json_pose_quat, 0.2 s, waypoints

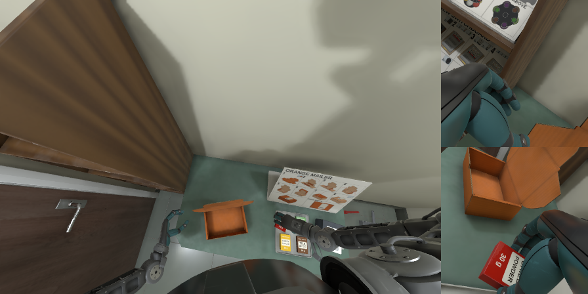R 54 -311 940, 1 1 -100, 62 78 1, 50, tips 15 14 124, 21 79 125, 4 79 125, -12 79 122. L 192 179 1008, 31 -81 -50, -93 -37 1, 36, tips 15 -21 125, 21 -72 125, 4 -73 125, -13 -73 122. Base. Head -12 69. Camera 215 -12 1810, 35 -8 -93, -21 -98 0
{"right": {"position": [0.054, -0.311, 0.940], "rotation": [0.002, 0.331, 0.944, 0.004], "gripper": 0.050, "thumb": [0.015, 0.014, 0.124], "index": [0.021, 0.079, 0.125], "middle": [0.004, 0.079, 0.125], "ring": [-0.012, 0.079, 0.122]}, "left": {"position": [0.192, 0.179, 1.008], "rotation": [0.285, 0.716, -0.486, 0.412], "gripper": 0.036, "thumb": [0.015, -0.021, 0.125], "index": [0.021, -0.072, 0.125], "middle": [0.004, -0.073, 0.125], "ring": [-0.013, -0.073, 0.122]}, "base": [0.000, 0.000, 0.000], "head": [-0.211, 1.201]}

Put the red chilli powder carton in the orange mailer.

{"right": {"position": [0.066, -0.284, 0.941], "rotation": [0.003, 0.408, 0.913, 0.003], "gripper": 0.035, "thumb": [0.016, 0.032, 0.121], "index": [0.021, 0.069, 0.124], "middle": [0.004, 0.073, 0.124], "ring": [-0.013, 0.076, 0.121]}, "left": {"position": [0.193, 0.179, 1.008]}}
